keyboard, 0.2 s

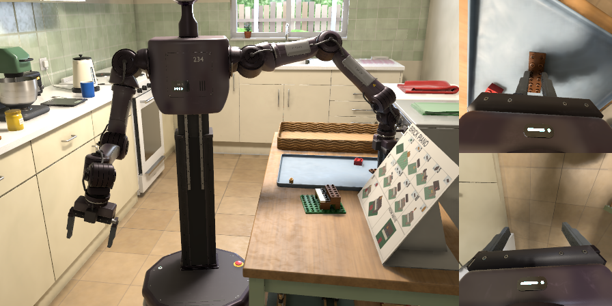R -424 639 1099, -27 96 0, 96 27 -1, 110. L 590 600 1543, 0 100 0, 15 0 -99, 24. Base. Camera 623, -1 33 95, 100 2 0

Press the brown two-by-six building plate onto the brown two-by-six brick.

L> r9 x24
